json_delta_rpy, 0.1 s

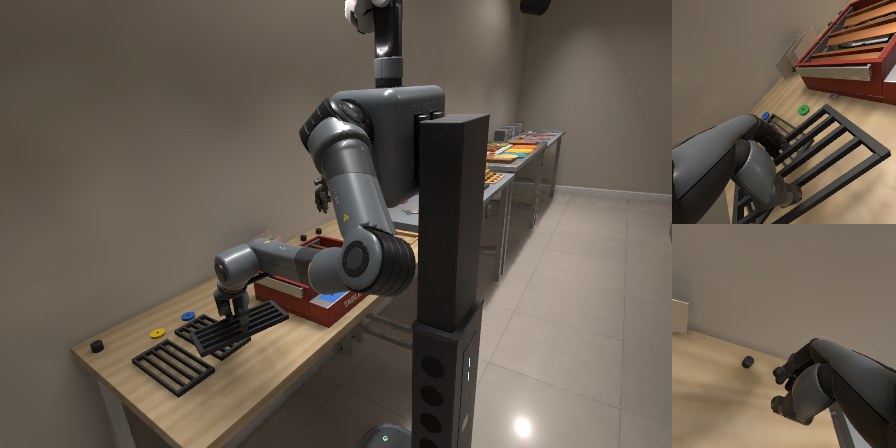R 612 -429 168, 0 0 -100, 90 -43 0, 17, tips 17 30 123, 25 64 125, 6 63 124, -13 40 66. L 304 321 131, -2 1 -100, -94 34 2, 49, tips 16 -14 124, 26 -79 125, 6 -79 124, -14 -42 56. Base. Camera -381 810 656, 57 -75 -33, -81 -58 -6

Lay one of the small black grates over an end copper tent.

{"left": {"position": {"x": 5.2, "y": -16.9, "z": 4.4}, "rotation": {"roll": 0.1, "pitch": 0.3, "yaw": -4.1}, "grip": 0.35}}
